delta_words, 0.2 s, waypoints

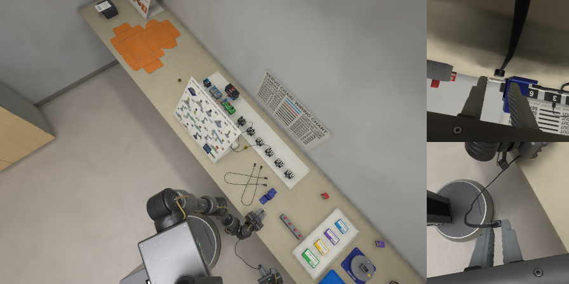R 339 1316 -257, -19 89 42, 91 0 41, 12. L 408 1477 30, 70 47 54, -61 0 79, 30. Base. Camera 2284, 6 94 32, 100 -6 0

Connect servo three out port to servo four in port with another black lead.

R away 1 close 12 L right 1 down 13 away 1 tipaway 0 B500500500
